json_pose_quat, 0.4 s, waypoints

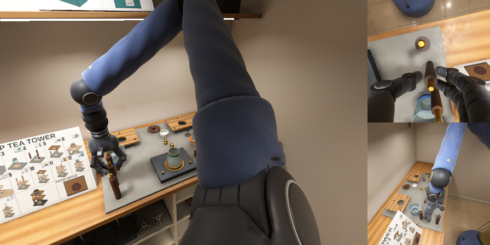R 613 -388 931, 0 0 -100, 77 64 0, 24, tips 0 -24 177, 15 23 178, -15 23 178. Base. Head -62 32. Camera 97 -86 1483, 40 -75 -53, -88 -47 0
{"arm": {"position": [0.613, -0.388, 0.931], "rotation": [0.001, -0.424, -0.906, -0.001], "gripper": 0.024, "thumb": [0.000, -0.024, 0.177], "index": [0.015, 0.023, 0.178], "middle": [-0.015, 0.023, 0.178]}, "base": [0.000, 0.000, 0.000], "head": [-1.083, 0.557]}

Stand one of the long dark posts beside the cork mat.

{"arm": {"position": [0.613, -0.388, 0.930], "gripper": 0.004, "thumb": [0.000, -0.011, 0.172], "index": [0.015, 0.012, 0.175], "middle": [-0.015, 0.012, 0.175]}, "head": [-1.080, 0.558]}
